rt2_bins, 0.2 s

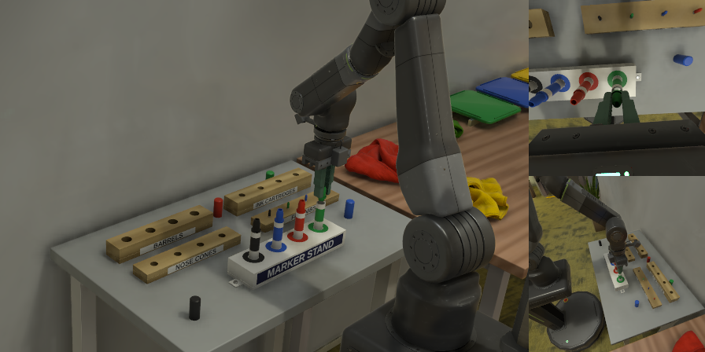R 464 -156 137, 0 0 -100, 1 -100 0, 15. Base. Camera -517 1135 960, 60 -67 -44, -72 -69 8

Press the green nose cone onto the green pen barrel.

0 128 128 124 128 128 128 235 128 128 128
